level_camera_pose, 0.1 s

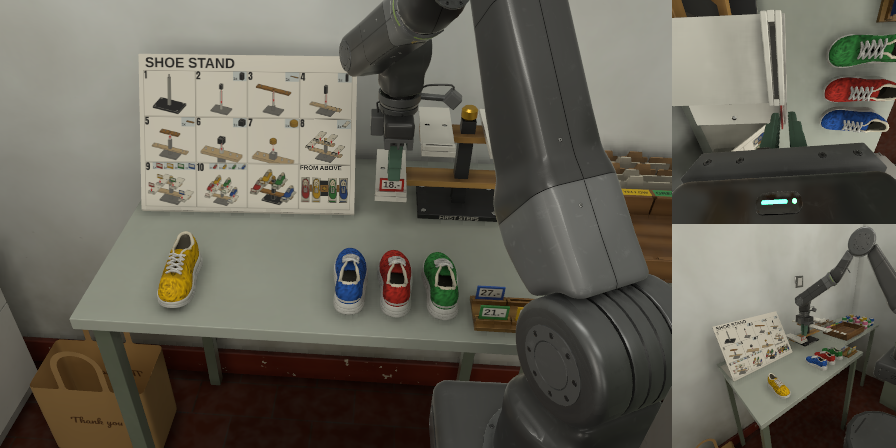R 103 556 907, -1 100 0, -3 0 -100, 12. Base. Camera 687, 0 60 80, 100 0 0
R526639477499600500497500400012 B500500500

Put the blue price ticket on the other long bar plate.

R528636473501600501518500402020
